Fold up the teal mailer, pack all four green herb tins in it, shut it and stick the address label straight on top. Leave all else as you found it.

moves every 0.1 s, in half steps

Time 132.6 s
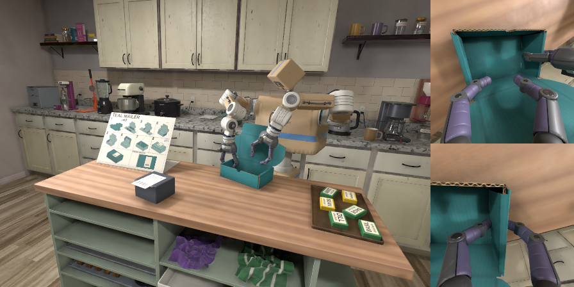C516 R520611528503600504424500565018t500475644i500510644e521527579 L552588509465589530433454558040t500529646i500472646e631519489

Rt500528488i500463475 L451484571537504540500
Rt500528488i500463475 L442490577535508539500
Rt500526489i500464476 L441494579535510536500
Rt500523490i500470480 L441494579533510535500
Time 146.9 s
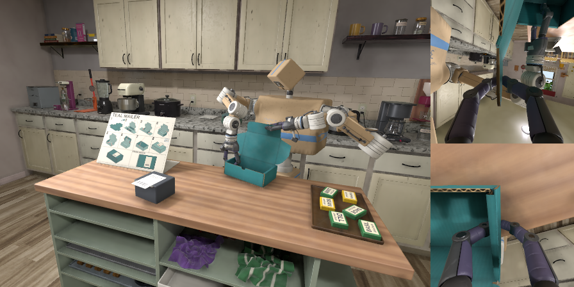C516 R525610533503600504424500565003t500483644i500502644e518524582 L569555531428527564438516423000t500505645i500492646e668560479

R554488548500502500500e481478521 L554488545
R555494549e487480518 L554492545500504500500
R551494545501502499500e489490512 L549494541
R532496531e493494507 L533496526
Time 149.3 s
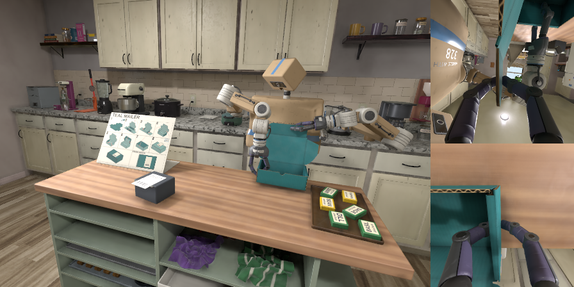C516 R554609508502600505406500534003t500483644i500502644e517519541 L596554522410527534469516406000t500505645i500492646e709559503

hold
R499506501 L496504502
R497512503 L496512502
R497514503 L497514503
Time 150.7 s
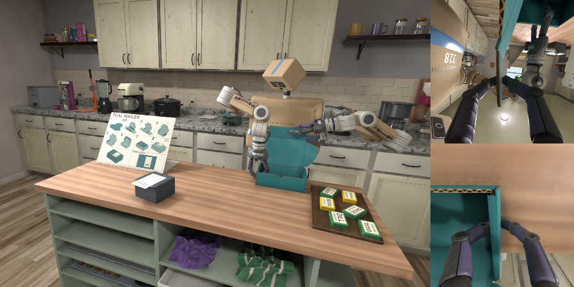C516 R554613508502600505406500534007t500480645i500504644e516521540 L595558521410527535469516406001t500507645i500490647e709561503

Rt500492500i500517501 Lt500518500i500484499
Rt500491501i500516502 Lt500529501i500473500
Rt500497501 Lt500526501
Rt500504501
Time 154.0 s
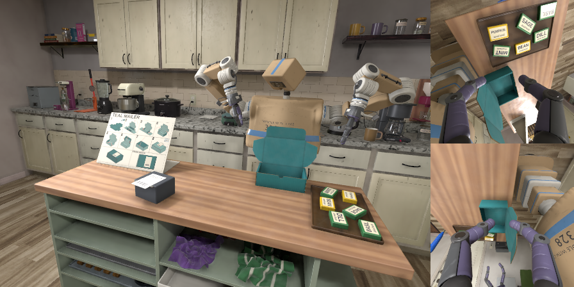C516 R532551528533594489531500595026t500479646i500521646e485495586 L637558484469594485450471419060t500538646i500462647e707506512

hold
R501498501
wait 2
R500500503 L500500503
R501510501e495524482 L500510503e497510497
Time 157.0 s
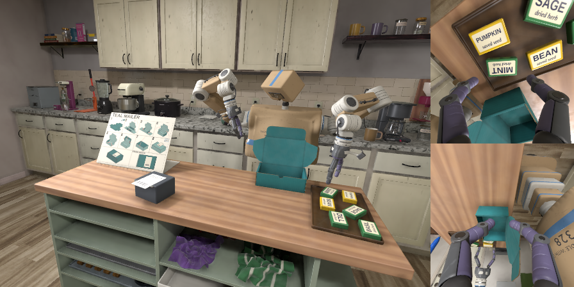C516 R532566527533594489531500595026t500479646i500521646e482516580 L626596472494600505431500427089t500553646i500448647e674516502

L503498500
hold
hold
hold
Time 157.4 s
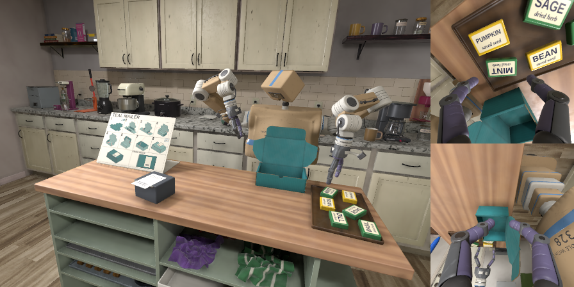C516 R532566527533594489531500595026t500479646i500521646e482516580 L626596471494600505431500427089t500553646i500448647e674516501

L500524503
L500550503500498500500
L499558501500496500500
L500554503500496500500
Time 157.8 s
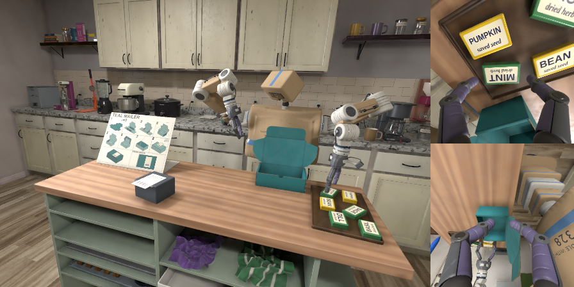C516 R532566527533594489531500595026t500479646i500521646e482516580 L626607471494600506433500426089t500553646i500448647e674522497

L500542503
L501534501
L501518501
hold
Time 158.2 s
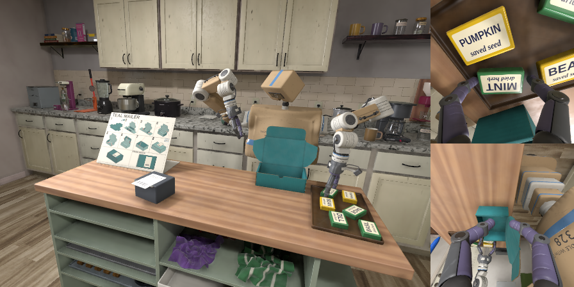C516 R532566527533594489531500595026t500479646i500521646e482516580 L626612471494600506433500426089t500553646i500448647e675525496

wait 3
Lt500493500i500505500
hold
Li500505500
Lt500499500i500505500
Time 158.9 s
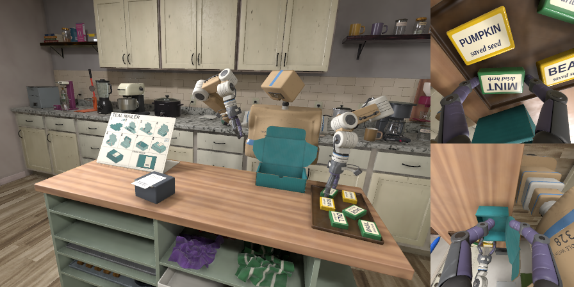C516 R532566527533594489531500595026t500479646i500521646e482516580 L626612471494600506433500426079t500547646i500452647e675525496

Li500505500
Lt500503500i500501500
Lt500494500i500511500
Lt500484499i500524497
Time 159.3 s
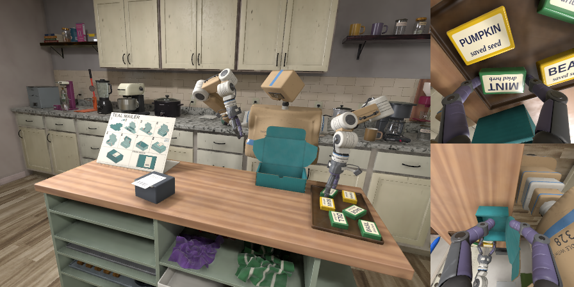C516 R532566527533594489531500595026t500479646i500521646e482516580 L626612471494600506433500426076t500547646i500456647e675525496

Lt500477497i500535493
Li500533493
Lt500474496i500536492
hold
L500492503t500475496
L500466503
L500436503
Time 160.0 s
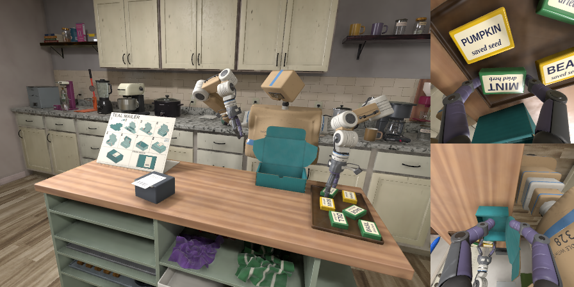C516 R532566527533594489531500595026t500479646i500521646e482516580 L626610471494600506433500426073t500546646i500457646e675524497

L499414507500502500500
L494406513500506500500
L472418534500506500500
L451442555500506500500e465462528
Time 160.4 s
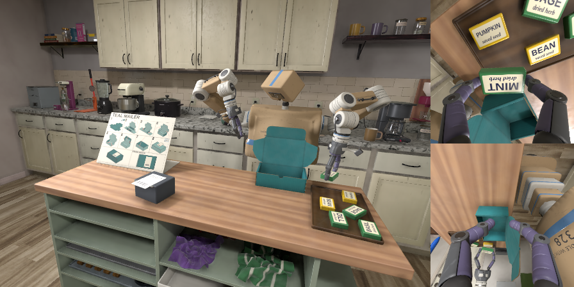C516 R532566527533594489531500595026t500479646i500521646e482516580 L623591475494600505431500428073t500546646i500457646e673514503

L434468562501506499500e453468526
L423490563e443482516
L416504559501504501500e435500507
L414514555e434510503
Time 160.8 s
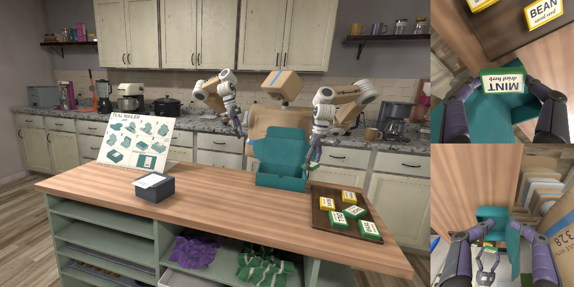C516 R532566528533594489531500595026t500479646i500521646e482516580 L606588488495600506428500431073t500546646i500457646e661509507

L418524550501504501500
L430530543500504503500
L463520524
L491504508
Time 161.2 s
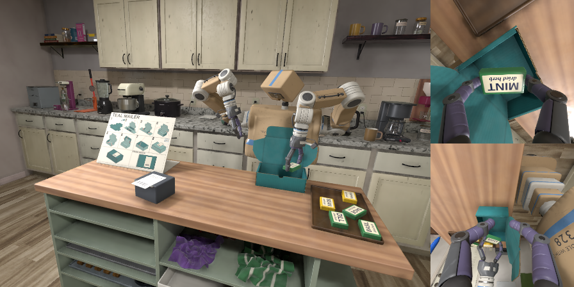C516 R532566528533594489531500595026t500479646i500521646e482516580 L592593496495600506426500432073t500546646i500457646e649513507

L503498503500500500500
L504498501
hold
hold
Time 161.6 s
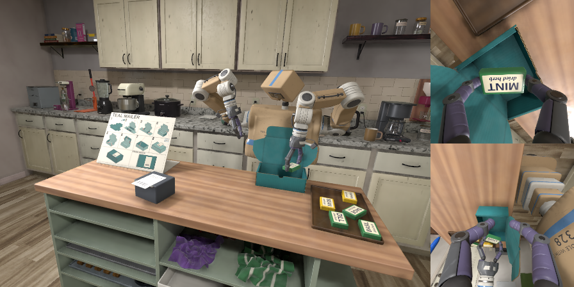C516 R532566528533594489531500595026t500479646i500521646e482516580 L591594496495600506426500432073t500546646i500457646e649513507

hold
L504498501
L506496500
hold
L503498503
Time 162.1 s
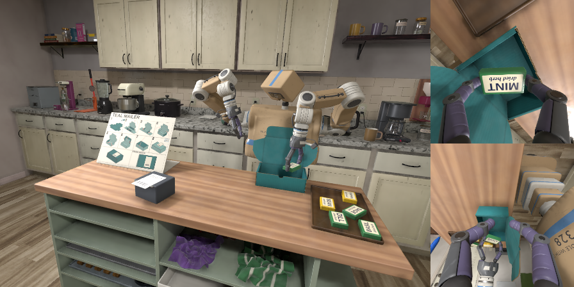C516 R532566528533594489531500595026t500479646i500521646e482516580 L592593496495600506426500432073t500546646i500457646e649513507

L503498503
hold
L503514503
L506544505
L506564508
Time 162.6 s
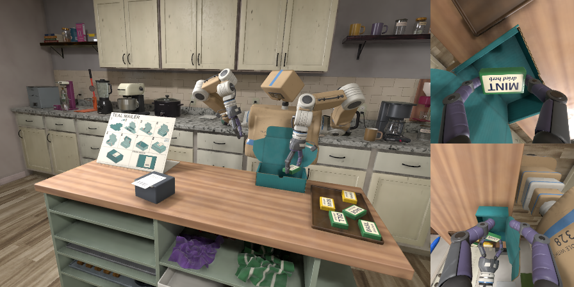C516 R532566528533594489531500595026t500479646i500521646e482516580 L592598497495600506426500432073t500546646i500457646e649515505

L505570507
L504560504
L504542504
L504526504
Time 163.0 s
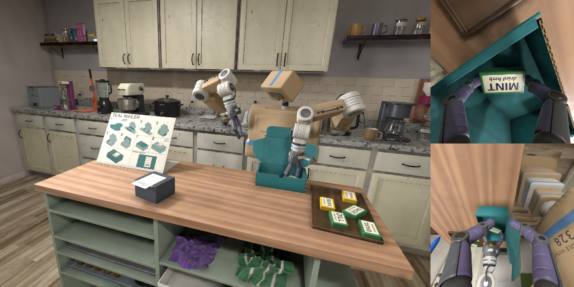C516 R532566527533594489531500595026t500479646i500521646e482516580 L593611497495600506426501432073t500546646i500457646e648522501

L503510503
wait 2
Lt500488499i500519498
Lt500501500i500500501
Lt500502500i500498500
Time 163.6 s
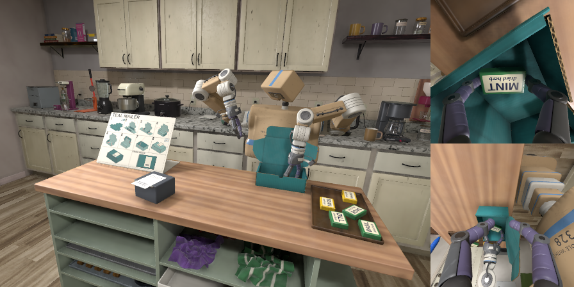C516 R532566527533594489531500595026t500479646i500521646e482516580 L593613497495600506426500432075t500547646i500456647e648523500

Lt500503500i500496500
Lt500506500i500492500
Lt500506500i500492500
Lt500503500i500492499
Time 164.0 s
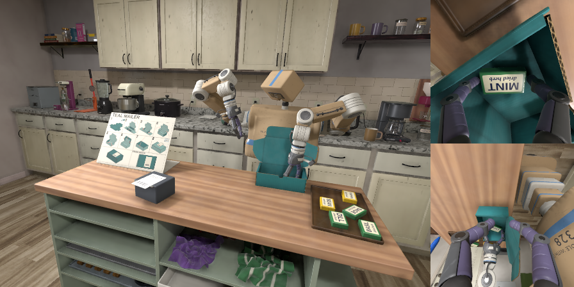C516 R532566528533594489531500595026t500479646i500521646e482516580 L593613497495600506426500432090t500554646i500447647e648523500

Li500494499
Lt500499500i500499500
Lt500499500i500502500
L503478500
L500446497
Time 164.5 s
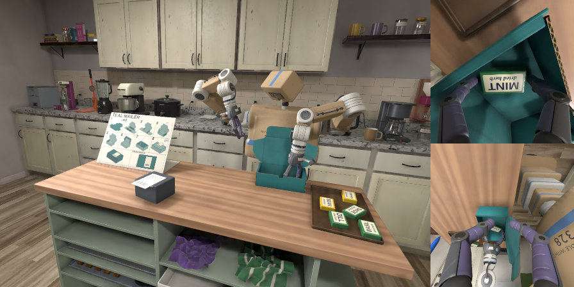C516 R532566527533594489531500595026t500479646i500521646e482516580 L593611497495600506426500432089t500553646i500447646e649523501

L498424496
L498416493
L511430475499488504500
L535456445498468511500
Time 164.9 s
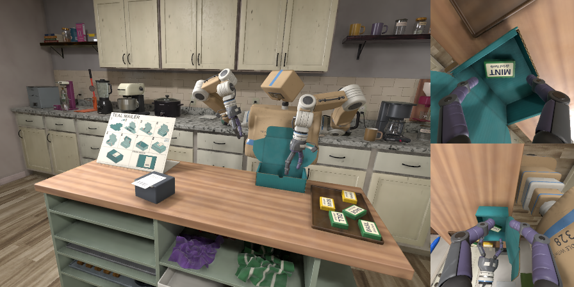C516 R532566528533594489531500595026t500479646i500521646e482516580 L593596494493600505429499430089t500553646i500447646e651515505

L553474422498454517500
L558482416497448519500
L557482417495448517500e572508488
L553480419495448517500
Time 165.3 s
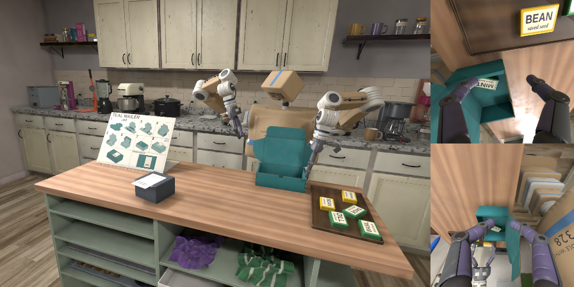C516 R532566527533594489531500595026t500479646i500521646e482516580 L604591476479598499460490409089t500553646i500447646e669516501

L553480416495446517500
L553486416497446519500
L550492416496444520500
L546496418494442519500
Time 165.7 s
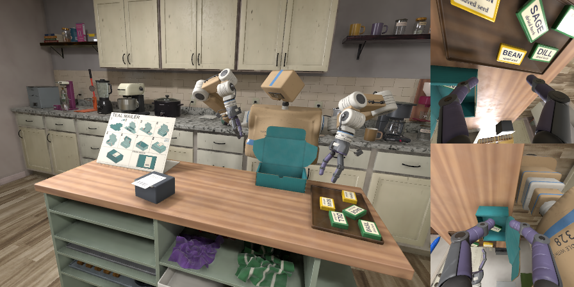C516 R532566527533594489531500595026t500479646i500521646e482516580 L615588457469594485503485401089t500553646i500447646e682521500

L539502422494442519500
L535508421494440522500
L531514426494440522500
L528518426494438522500
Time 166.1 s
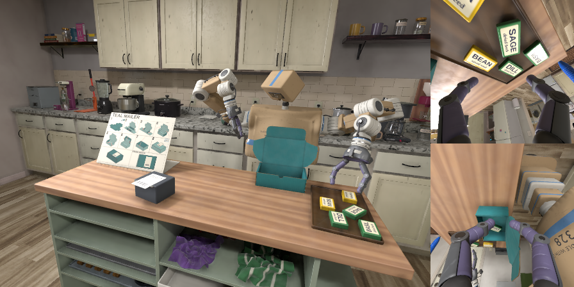C516 R532566527533594489531500595026t500479646i500521646e482516580 L623591437466587465552487416089t500553646i500447646e689529497

L527520427496438520500
L525520426494440522500e491526486
L524518428493440520500
L524518428493440520500
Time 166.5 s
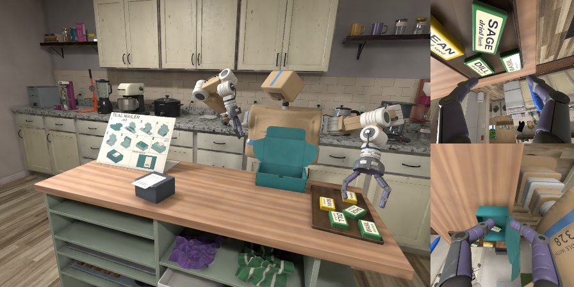C516 R533566527533594489531500595026t500479646i500521646e482516580 L628595422472582450583494444089t500553646i500447646e688533495

L516514445495454517500
L507506477498478509500
hold
L499496504499500499500
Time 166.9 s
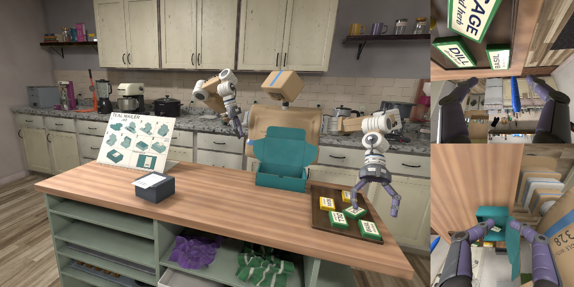C516 R532566527533594489531500595026t500479646i500521646e482516580 L631597414477579443593500463089t500553646i500447646e685536493

L500496503
hold
L499500501t500489500i500513500
L499506501
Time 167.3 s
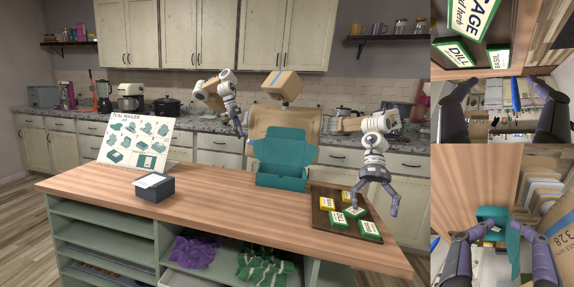C516 R532566527533594489531500595026t500479646i500521646e482516580 L631597414477579443593500463084t500551646i500450646e685536493

L499510499i500512500
L499512499t500495500
L499512499t500496500
L499512499t500505500i500505500
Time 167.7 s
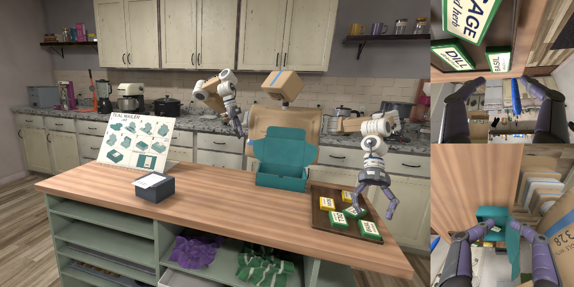C516 R532566527533594489531500595026t500479646i500521646e482516580 L630600413477579443593500463063t500540646i500461646e684538492

L499512499t500495499i500515498
L499510499t500496500i500504500
L497510497t500488499i500509499
L499512499t500500501i500492501
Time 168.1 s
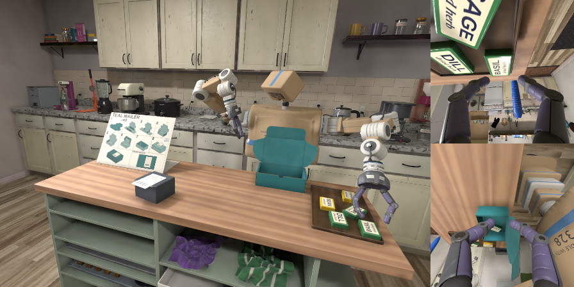C516 R532566527533594489531500595026t500479646i500521646e482516580 L630604412477579443593500463050t500536646i500469646e683540492

L499514499
L499516499
L499524499t500502500
L500534500
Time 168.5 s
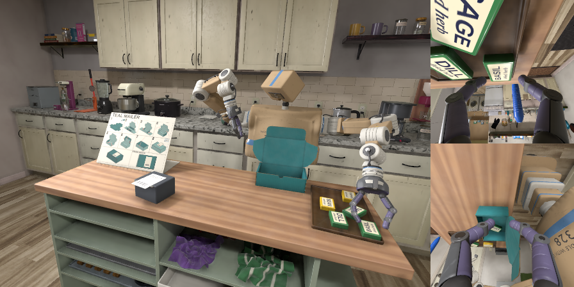C516 R532566527533594489531500595026t500479646i500521646e482516580 L629608411477579443593500463059t500538646i500463646e682543491

L500530500
L501512501
L500500503
hold
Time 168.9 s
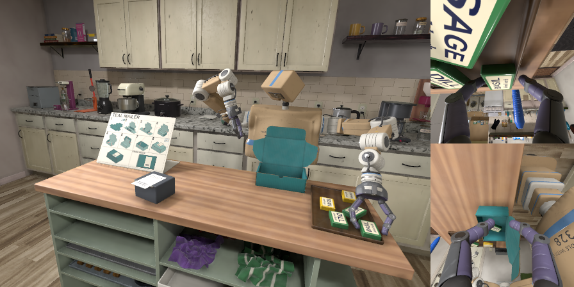C516 R532566527533594489531500595026t500479646i500521646e482516580 L629613411477579443593500463060t500538646i500462646e682545490

hold
hold
hold
L499496504
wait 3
Lt500495500i500505500
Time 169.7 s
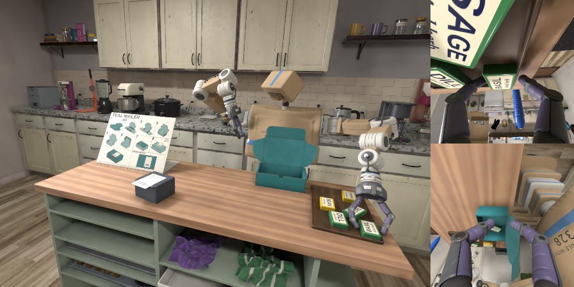C516 R532566527533594489531500595026t500479646i500521646e482516580 L629612411477579443593500463059t500538646i500462646e682545490

hold
Lt500495500i500505500
Lt500499500i500505500
Li500505500
Lt500494499i500507499
Lt500485497i500518496
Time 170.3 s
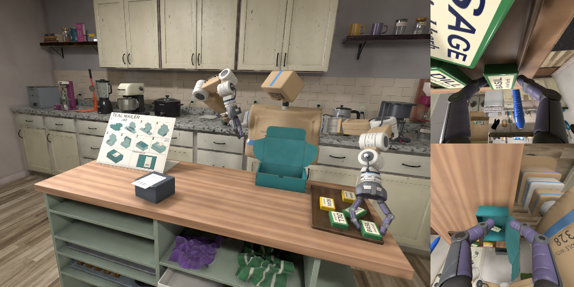C516 R532566527533594489531500595026t500479646i500521646e482516580 L629612411477579443593500463051t500535646i500468647e682545490

Lt500477494i500529491
Lt500477493i500532489
Lt500477493i500533488
Li500533488
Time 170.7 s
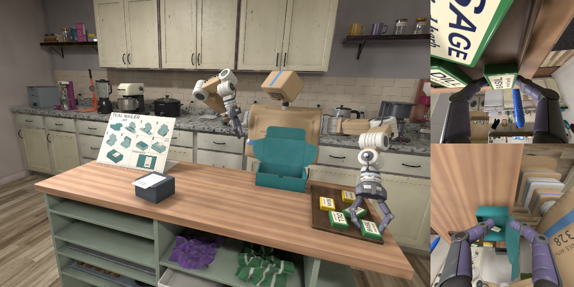C516 R532566527533594489531500595026t500479646i500521646e482516580 L629612411477579443593499463043t500529646i500470646e682545490

hold
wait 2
L503484503
L503454503
L500424506500512500500
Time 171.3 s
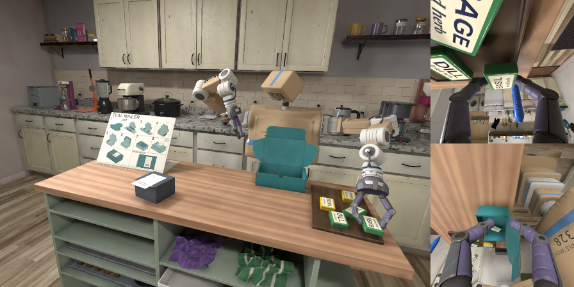C516 R532566527533594489531500595026t500479646i500521646e482516580 L629606411476579443592500461043t500529646i500470646e682543491

L498406514500532500500e511450515
L494412537500544500500
L484440569500550500500
L477464592501550501500
